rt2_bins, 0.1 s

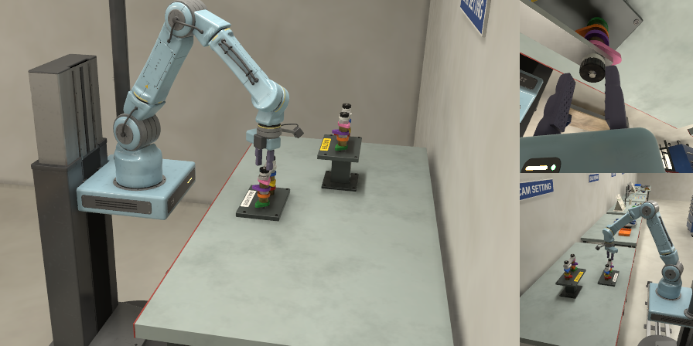R 503 -145 149, 0 0 -100, 78 -63 0, 36. Base. Camera 790 -1773 783, -17 91 -37, 98 20 2

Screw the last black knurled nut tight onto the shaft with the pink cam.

0 128 128 141 128 128 128 129 128 128 128
